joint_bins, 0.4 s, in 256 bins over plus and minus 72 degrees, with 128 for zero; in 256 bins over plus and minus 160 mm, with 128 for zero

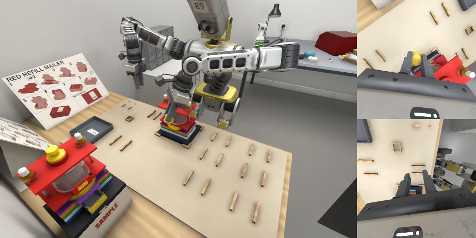R joints 139 55 -125 115 -64 86 125, 378 -248 1010, 0 0 -100, -97 -26 0, 30. L joints 115 25 -105 87 -73 63 13, 531 30 1017, 29 -31 -91, -73 -69 0, 21. Torso joints 345. Base. Camera 930 336 1398, -66 -43 -62, -52 85 -3

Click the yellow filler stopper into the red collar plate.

128 128 128 128 128 128 128 70 138 133 135 152 135 131 131 27 129 128 128 128
